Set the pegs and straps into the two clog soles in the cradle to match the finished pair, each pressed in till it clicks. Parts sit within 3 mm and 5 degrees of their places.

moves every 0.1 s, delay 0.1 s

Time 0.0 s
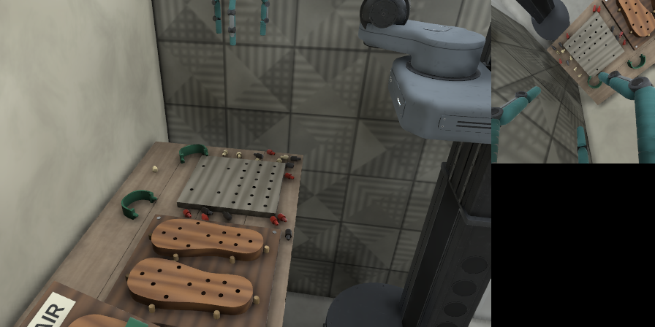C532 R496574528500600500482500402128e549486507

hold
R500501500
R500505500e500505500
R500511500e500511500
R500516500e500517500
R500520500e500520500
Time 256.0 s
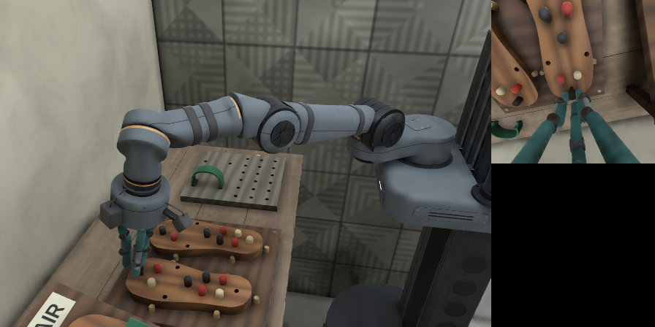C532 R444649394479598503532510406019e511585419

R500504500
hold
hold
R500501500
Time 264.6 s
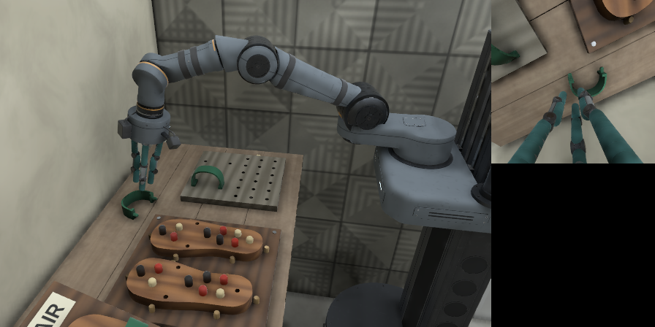C532 R432652470479598498510501401028e505573473

R495517500
R498509500
R499503500500500500479
hold
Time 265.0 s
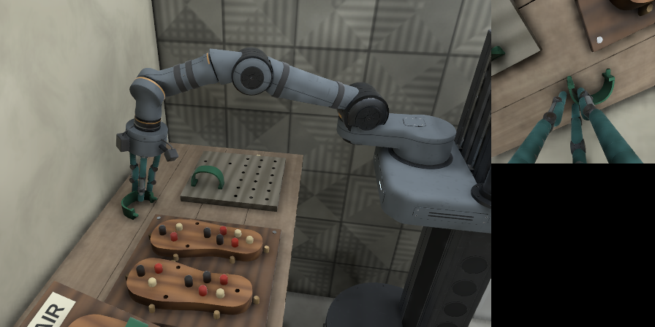C532 R430660470480598498511500401028e503579472

hold
hold
hold
hold
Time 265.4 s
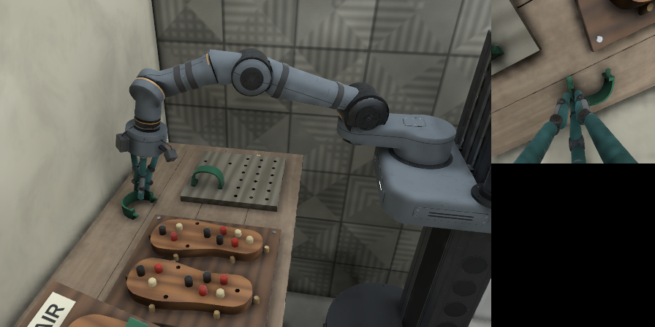C532 R430660470480598498511500401011e503579472

hold
hold
R501498500
R501488500500501500500
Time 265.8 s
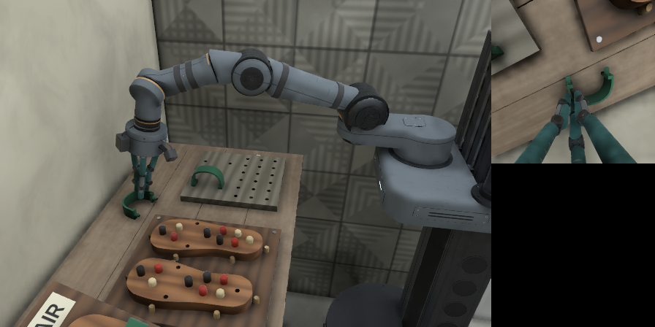C532 R430660470480598498511500401009e503579472

R502475501500502500500
R510462503499508499500
R520456505499516498500
R533461510499526497500
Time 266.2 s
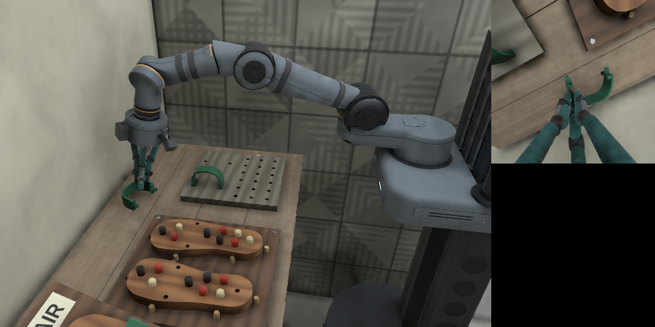C532 R432650470480598498506500400009e505573472

R544472512499535496500e530459506
R551485514499540495500
R554494515499543495500
R556499514500545496500
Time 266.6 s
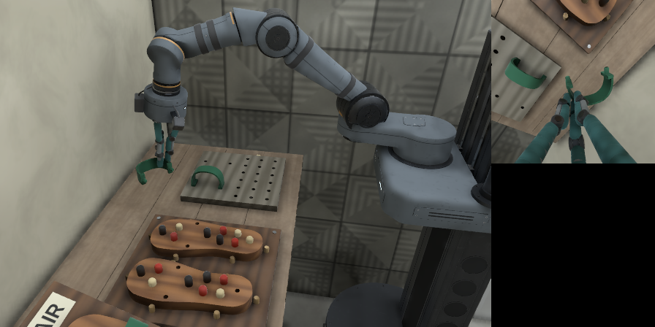C532 R446638474484599504467499406009e518556474

R556500514501544497500
R555501515503544498500
R555502515504545499500
R552509513504542500500
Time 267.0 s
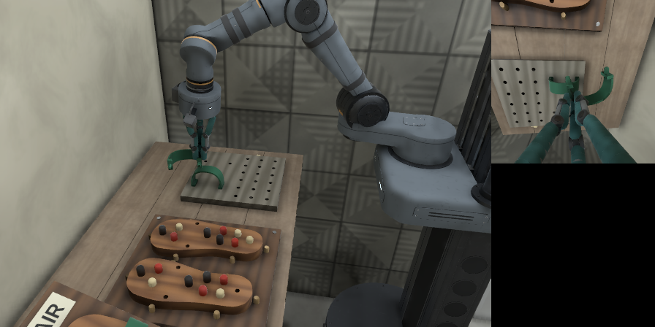C532 R472637481494599513412501453009e532543476

R547518512504538500500
R535530510504528500500
R522537506503518500500
R511533502501509500500
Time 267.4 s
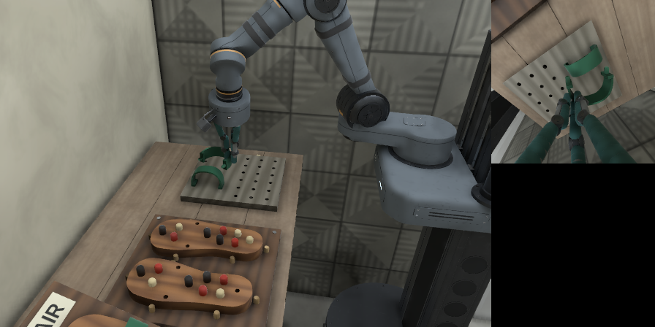C532 R492645486501598520400500505009e539539475

R504523501
R502511500500501500500
R501504500500500500519
hold
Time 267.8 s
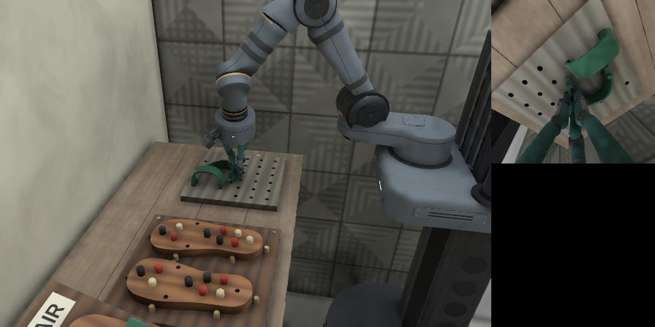C532 R495655486503598521401500513009e535542475

R500500500
hold
hold
hold
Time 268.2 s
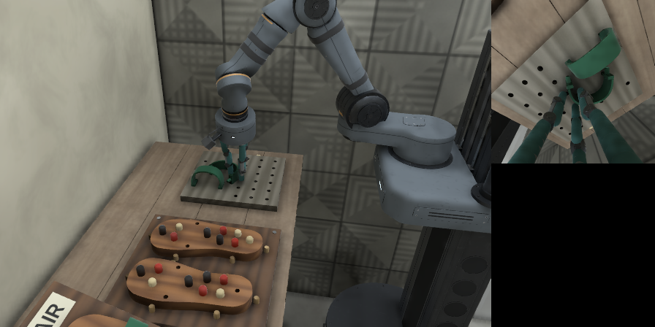C532 R495655486503598521401500513028e535542475

R500498500
R500490500
R499480501499500500500
R498473503496498503500
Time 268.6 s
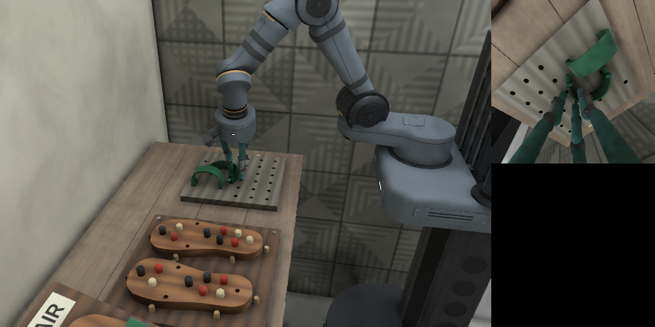C532 R495652486503598521401500513028e536541475

R496472506491496507500
R494483511484492513500
R490494515479489518492
R489499516479489519500e527499551
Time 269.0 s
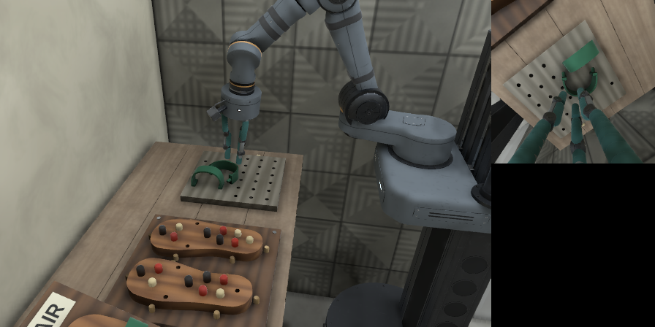C532 R493643489487599503401487505028e548536483

R489500515482490519500e523505553
R491501515483491518500e519511551
R491502515484491518500e517519549
R490504514484492519500e513525545
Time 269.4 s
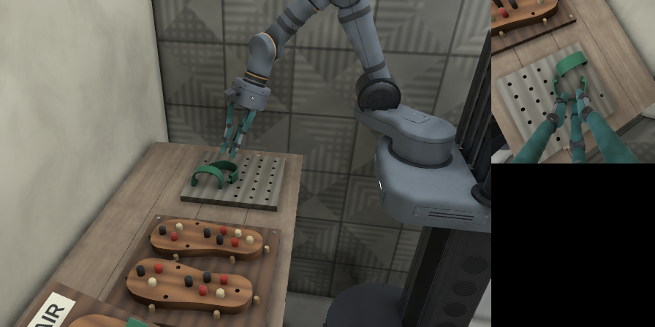C532 R488644496464590475408462497020e558537504

R490506513486493518500e507527537
R488509513489495515500e499530531
R490509510492496510500e496522522
R496506505496498505500e497511511
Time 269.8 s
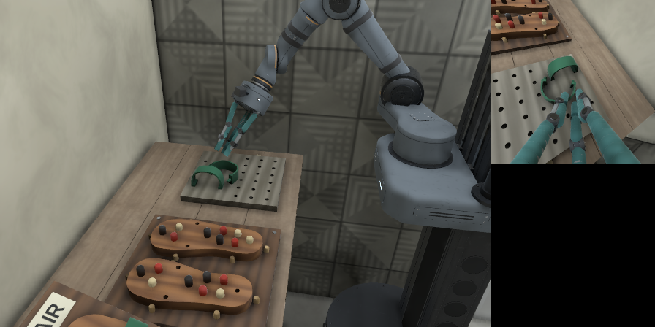C532 R484646501449575458418443497020e561548520

Re500506504
hold
hold
hold
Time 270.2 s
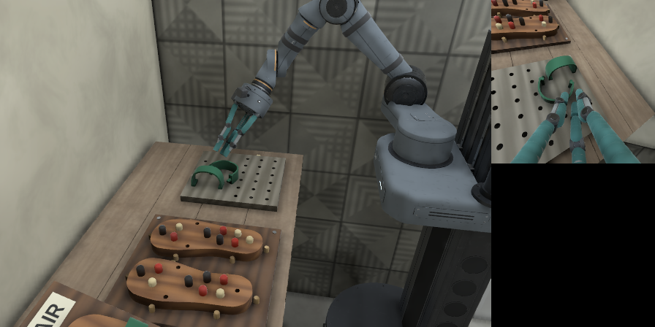C532 R484647502447571454421439498020e560551523

R495505495500498500500
R492509491500497500500
R491511490500498500500
R492510492
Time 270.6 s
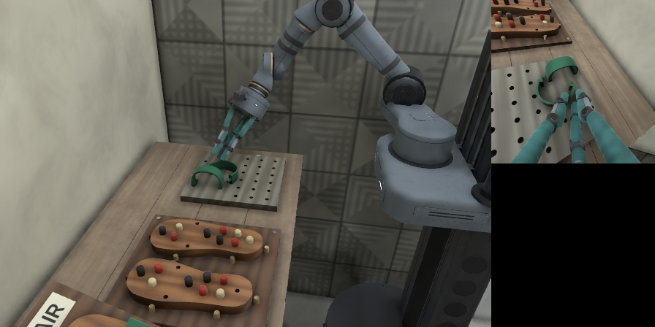C532 R481650500448571453421439496020e557553522

R493510493
R494509494
R496506496
R499502499500500500480
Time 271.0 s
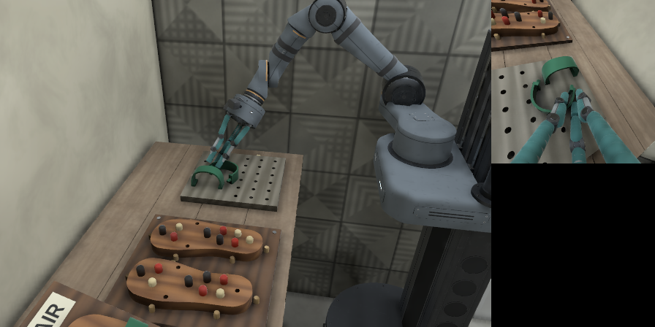C532 R478654497448571452421439495020e553556521

R500499500
hold
hold
hold
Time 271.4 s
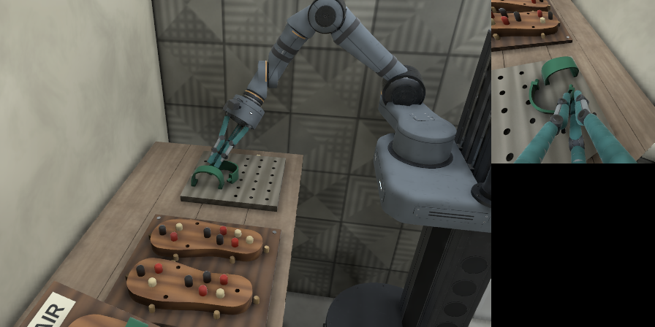C532 R478654497448571452421439496011e553557521

hold
hold
hold
R500498500501500500500
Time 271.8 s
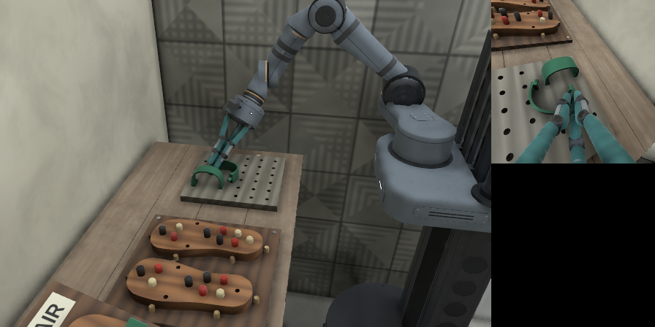C532 R478654497448571452421439496009e553557521

R499487501503499499500
R499476501507499498500
R498480502516497495500
R496489503525496493500
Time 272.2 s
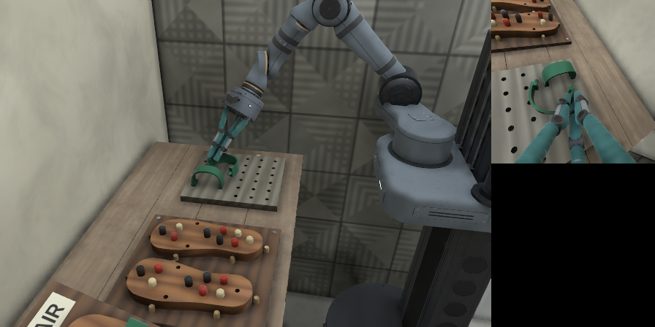C532 R478648497450576458420441490009e555552519

R493494505528495492500
R493497505527495492500
R494499505526496492500
R494500504527496491500e474490450
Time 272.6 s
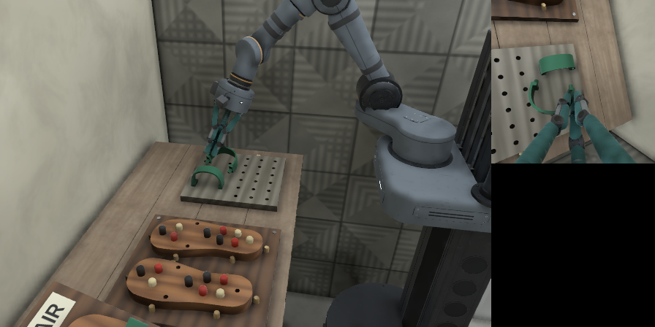C532 R476645499461590482416457466009e550542505

R493500504528495489500e469495444
R494501504530494487500e468502445
R494501506533493485500
R492500508535493483500
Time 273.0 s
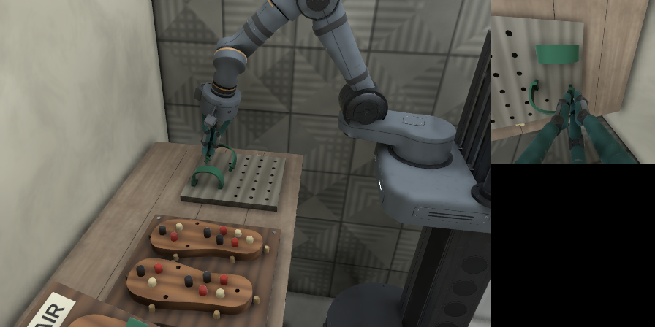C532 R473645501478595521416493446009e539540485

R490502509535494482500
R490505509533494482500
R492508508527495485500
R494509507519496489500
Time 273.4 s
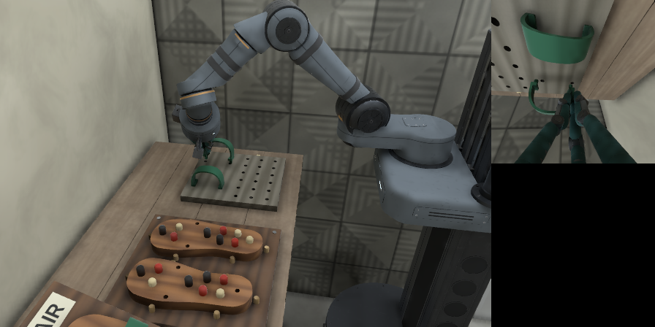C532 R469647504498579562426540446009e520551466

R497507506510498494500
R499503503504499498500
hold
hold
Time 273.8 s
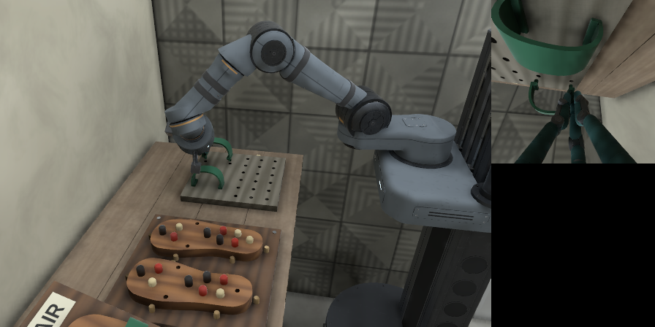C532 R468649506502570572431553451009e512561460

hold
hold
hold
R500502500501499500500
R500504500503496501500
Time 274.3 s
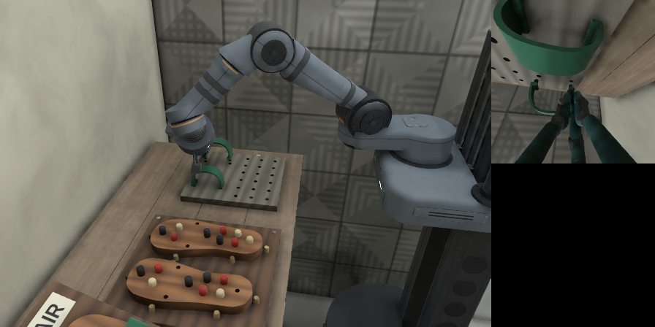C532 R468649506502569572431553451009e512561460

R501505500503496502500
R501504500501498501500
R500505500
R500506500
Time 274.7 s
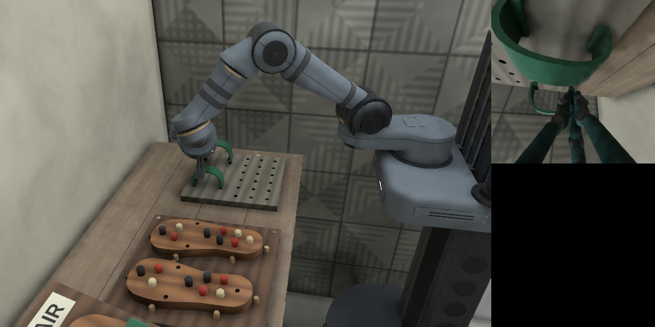C532 R468651506497567574432553449009e513561458

R500506500
R500506500
R500505500
R500505500
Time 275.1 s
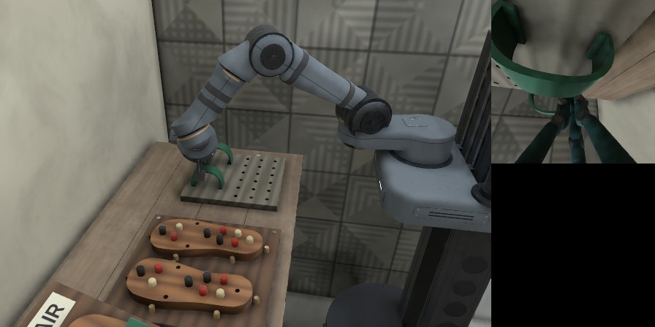C532 R468654506498567574432553449009e511562458

R500506500
R500506500
R500500500
hold
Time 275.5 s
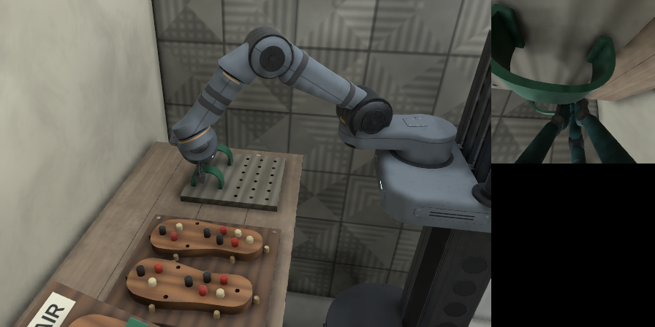C532 R468655506497567574432553450009e511563458

hold
hold
hold
hold
R500500500500500500511
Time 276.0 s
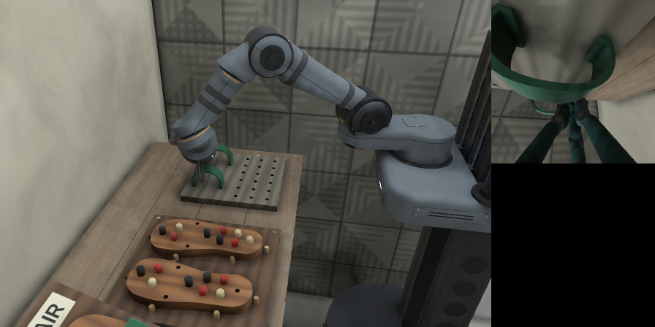C532 R468655506498567574432553449009e511563458

hold
hold
hold
hold
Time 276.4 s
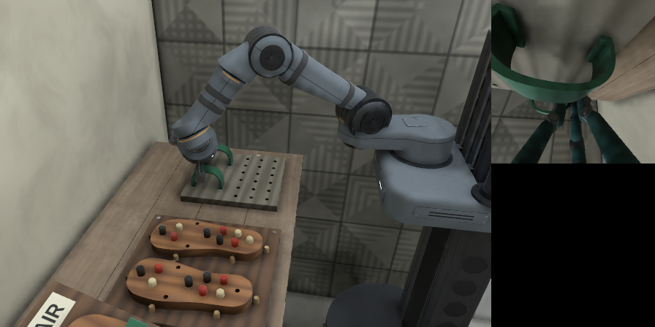C532 R468655506498567574432553449020e511563458

hold
R500497497
R500492491
R500488486
R501487485
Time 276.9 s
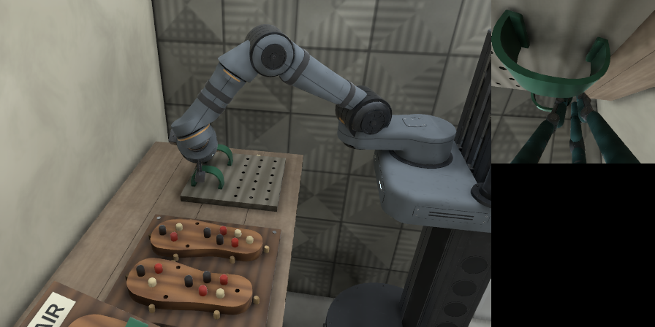C532 R468652504497568574432553449020e512562457

R501486490
R500481496
R504477503496502501500
R514476512489505504500
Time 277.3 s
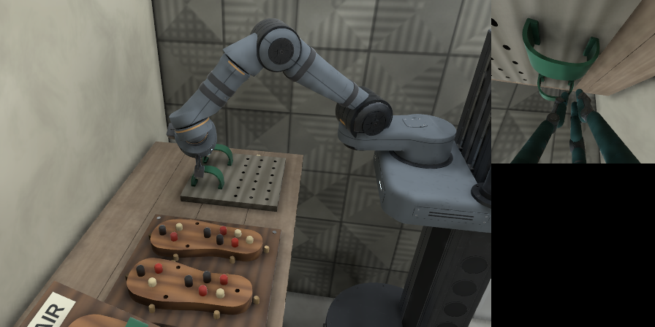C532 R469645500497568573432553449020e515559455

R526480523481509506530
R537489533472514508500
R542498537467517508500
R543503538466519507500
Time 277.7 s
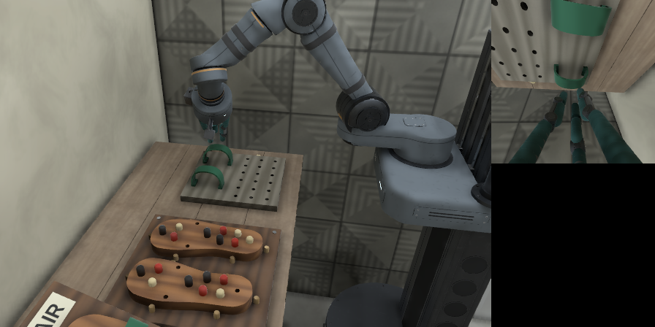C532 R481638510499588548420528448029e529544471

R538511533469518505500
R532524529473516502500
R523535522480512501500
R513539513488507500500
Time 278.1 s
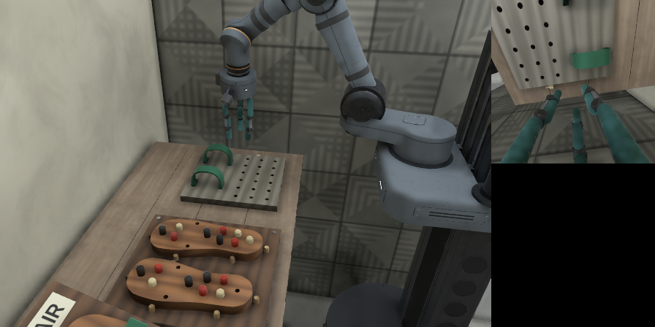C532 R495643522500599512408505461050e542539496

R507534505495503500500
R503524501
R500515498
R499507494500500500500
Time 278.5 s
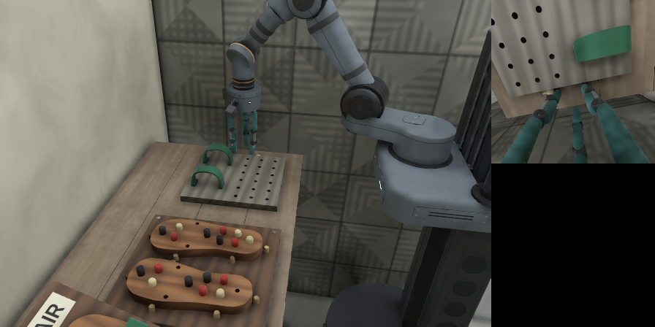C532 R499658526500600501406500466050e538544506

R498502490
R498500486
R498500484
R498500483
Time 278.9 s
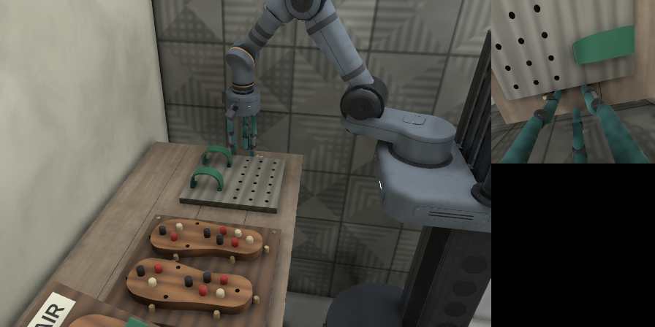C532 R498660522500600501406500466050e537545504

R498494487
R498482494
R500473499
R501474501
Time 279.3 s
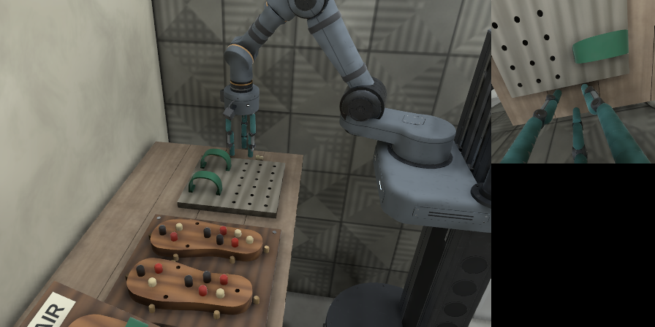C532 R498655518500600501406500466050e538543501

R501482501
hold
R499499500
hold
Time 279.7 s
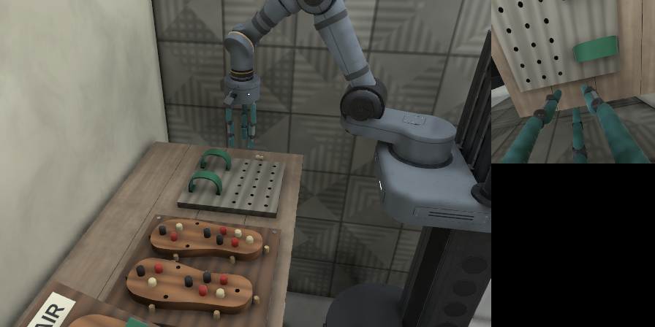C532 R498648519500600501406500466050e542540499

hold
hold
R502497500500491500500
R504495501500480500500
R507493501500468500500
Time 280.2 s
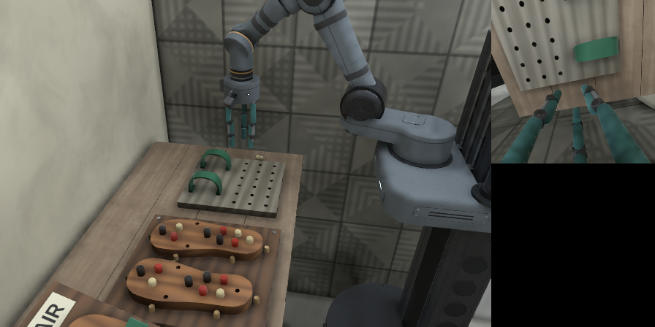C532 R498648519500600501408500462050e542540499

R508493501500459500480
R509495501500455500500
R509497501499453499500
R508499501499453499500
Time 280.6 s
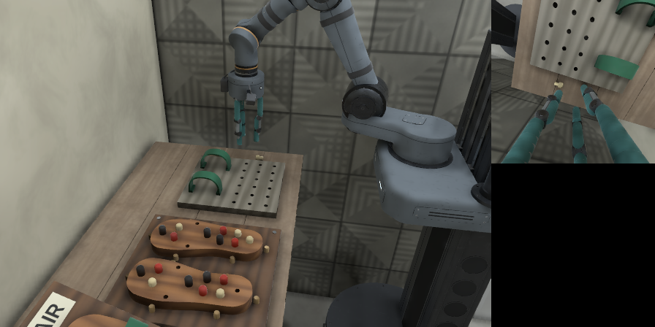C532 R501645519500600501443501418042e547538500

R508501501500455500500
R509507500500458500500
R509513501500463500500
R507517501500473499500
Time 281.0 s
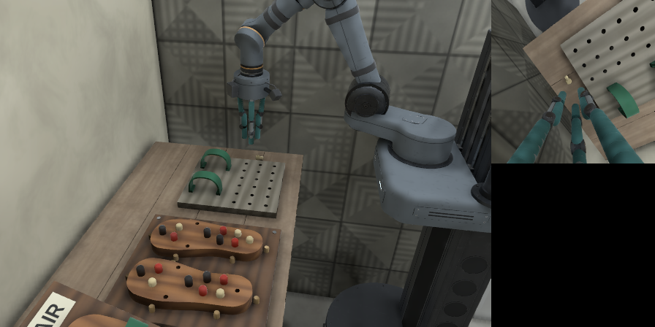C532 R505646519500600501507501400030e550538502

R505516500500483500500
R503510500500491500500
hold
hold
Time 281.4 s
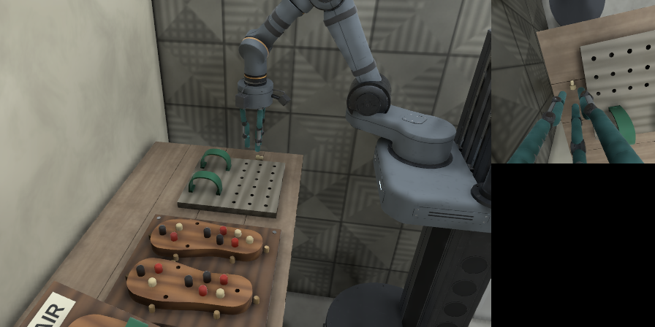C532 R507652520500600501536501407030e549539504

hold
hold
R499511500500506500500
R499521500500510500500
R500523500500508500500
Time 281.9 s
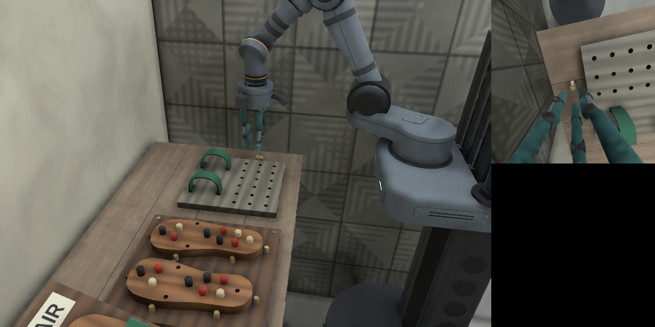C532 R507654520500600501533501405030e547540505

R500518500
R500509499
R500502500500500500487
R500500500
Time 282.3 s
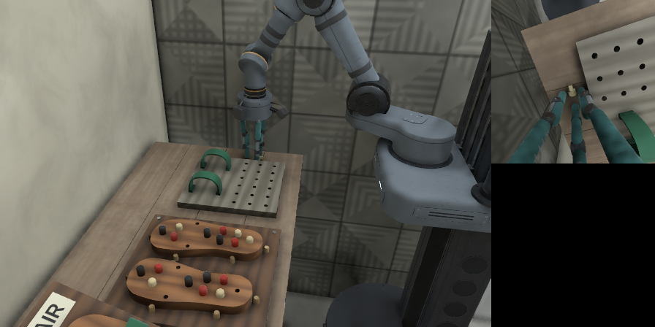C532 R507662519500600501526500403030e543543506

hold
hold
R500498500
R500488499
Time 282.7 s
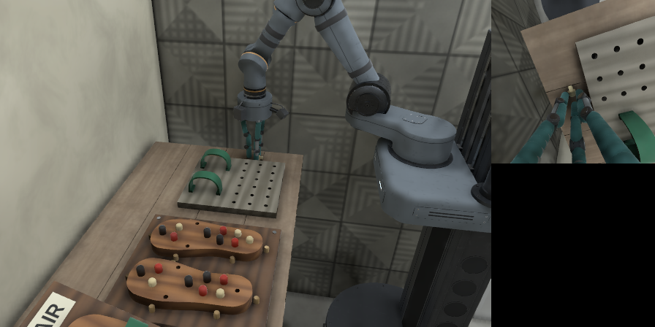C532 R507662519501600501526500403019e543543506

R499477496500502500500
R495469485502509500500
R491467472505516499500
R487477458508523498500
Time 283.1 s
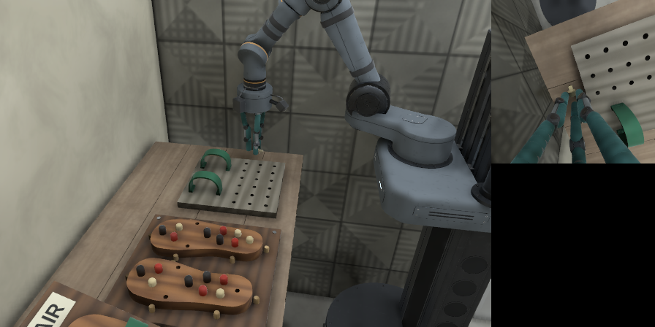C532 R506653517500600502520501402019e547539502

R484490450510529499500
R483498448510531500500
R484500447510530501500
R484500447511530502500
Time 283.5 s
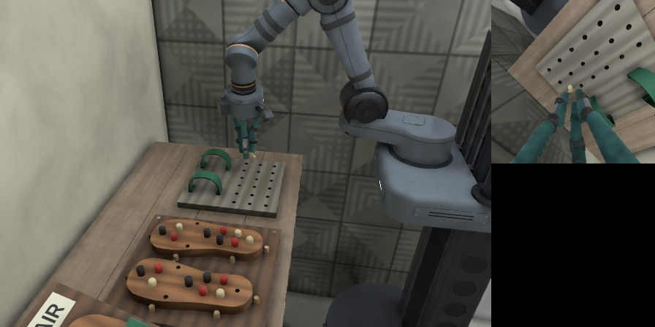C532 R500647497504599514481514403019e543537484

R484501447512530503500
R483501447512530505500
R483501447512530506500
R484500448512529507500
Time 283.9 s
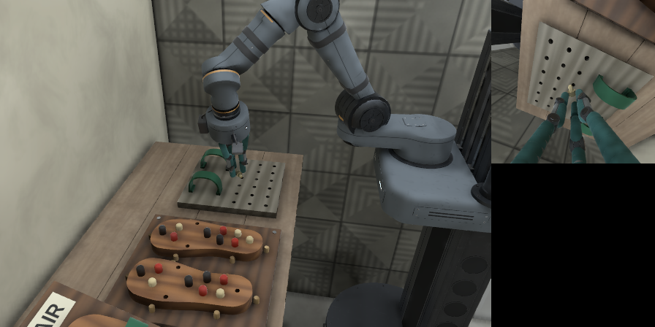C532 R493647477509596526445527421019e533542463

R484500448513528508500
R484501448513528509500
R484502450513526510500
R488508462510520508500
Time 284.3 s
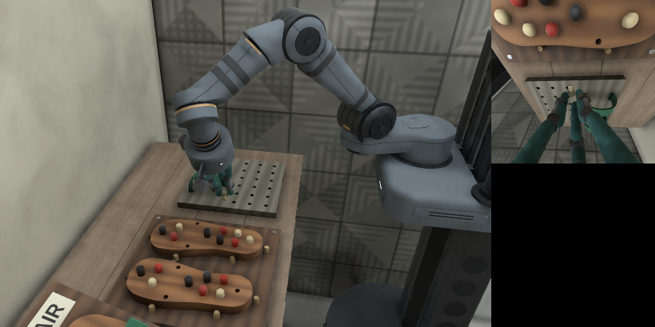C532 R485647451515590541412531464019e523553441

R492514474507514506500
R495516488
R498515496
R500509500499500501500
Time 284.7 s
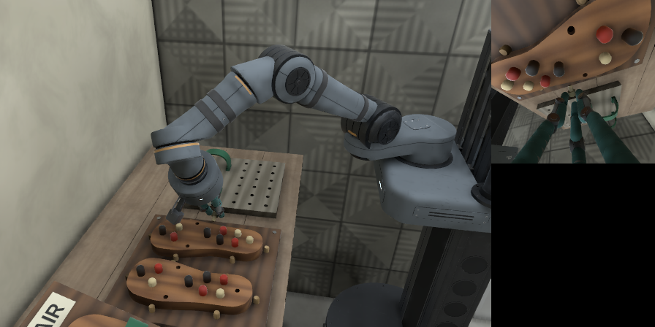C532 R481651439517586548404526487019e517565428

hold
hold
hold
hold
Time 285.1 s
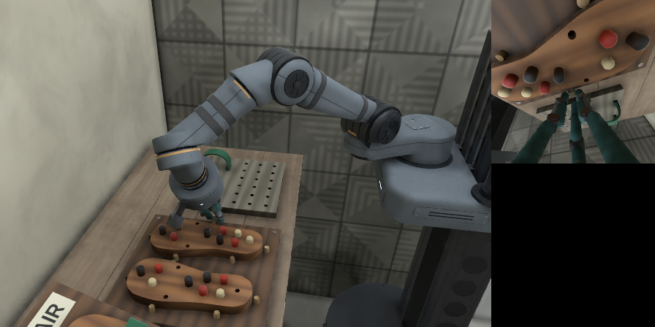C532 R481654438516587547404525487019e517565428

R499500498
R498499495
R498497495498500501500
R499495497494501502500
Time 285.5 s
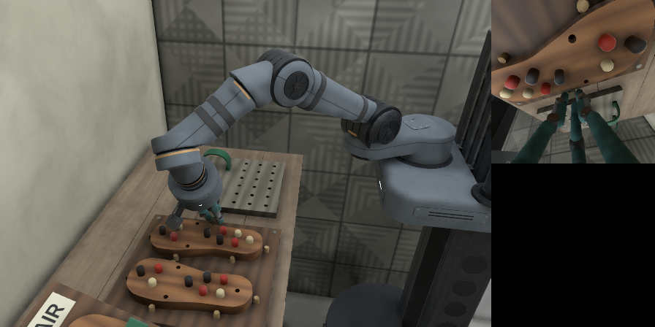C532 R481654438516587547404525487019e517566427

R498494496488500504500
R498494496484500506500
R499496496485500505500
R499496497488500504500e509484523
